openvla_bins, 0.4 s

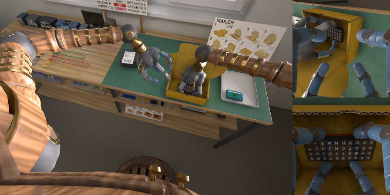R 269 -61 907, 0 52 86, -48 -75 45, 78, tips 0 -53 178, 49 -5 178, -6 45 177, -47 5 178. L 91 -135 799, 61 53 59, -71 70 10, 85, tips 0 52 179, 52 0 179, 0 -52 179, -53 0 179. Base. Camera 1542, 0 -52 -86

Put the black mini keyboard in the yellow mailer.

128 126 123 128 128 128 131 128 121 129 136 130 129 131 138 129 119 126 128 128 128 128 128 128 128 111 128 128 128 128 128 128 128 128 128 128 128 128 128 128 128
